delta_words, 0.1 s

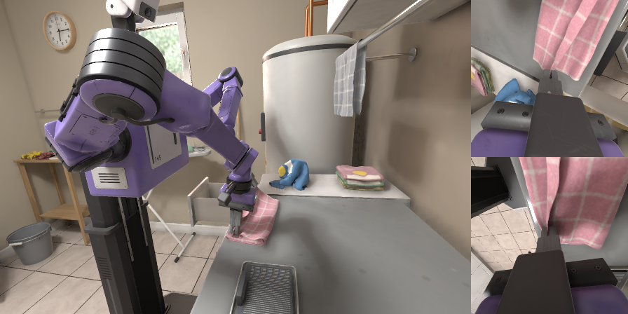R -23 350 543, -14 99 3, 96 14 -23, 2. L 46 292 726, 49 87 -11, -84 50 20, 2. Base. Camera 1222, -2 25 97, 100 6 0

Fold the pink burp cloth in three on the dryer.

R left 1 up 1 tipright 1 open 3 L right 0 open 2 B500500500
